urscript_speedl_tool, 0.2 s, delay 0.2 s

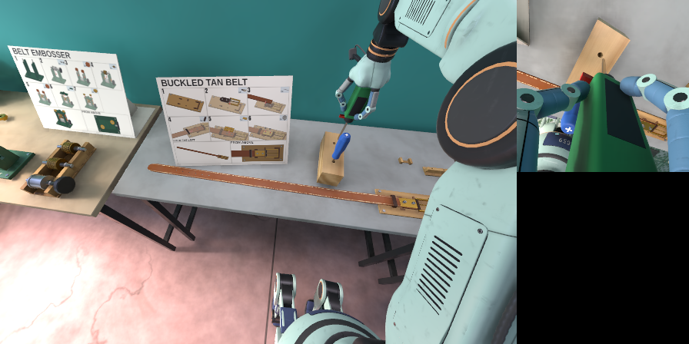R 282 384 471, 0 100 -1, 97 0 -24, 38, tips 0 -22 145, 25 13 146, -27 14 146. Base. Head 9 57. Camera 607, 0 84 54, 100 0 0

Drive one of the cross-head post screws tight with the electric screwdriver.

speedl(in_tool([-0.091, 0.212, 0.005, -0.04, 0.23, 0.00]), a=5)
rq_move(214)
set_thumb([0.000, 0.000, 0.000])
set_index([0.000, 0.000, 0.000])
set_middle([0.000, 0.000, 0.000])
set_base([0.000, 0.000, 0.00])
set_head([0.00, 0.00])
